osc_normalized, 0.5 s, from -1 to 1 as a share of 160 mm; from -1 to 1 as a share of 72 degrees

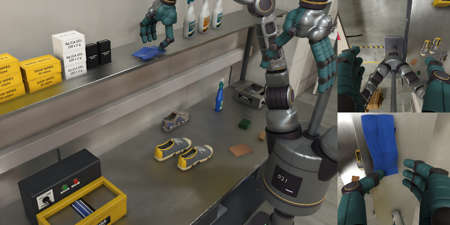R 360 -799 747, 1 -30 -95, -1 -95 30, 59, tips 0 -45 232, 37 43 235, 0 42 235, -37 43 235. L 452 -3 878, 0 0 -100, 0 -100 0, 202, tips 0 120 232, 37 -117 234, 0 -117 234, -37 -117 234. Camera 1593 406 1373, -64 -56 -53, -68 73 5

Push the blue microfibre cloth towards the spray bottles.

[-0.081, 0.016, -0.001, 0.000, 0.000, 0.000, 0.38, 0.000, 0.000, 0.000, 0.000, 0.000, 0.000, 0.000, 0.000, 0.000, 0.000, 0.000, 0.000, 0.000, -0.001, 0.000, 0.000, 0.000, 0.000, -1.00, 0.000, 0.000, 0.000, 0.000, 0.000, 0.000, 0.000, 0.000, 0.000, 0.000, 0.000, 0.000]
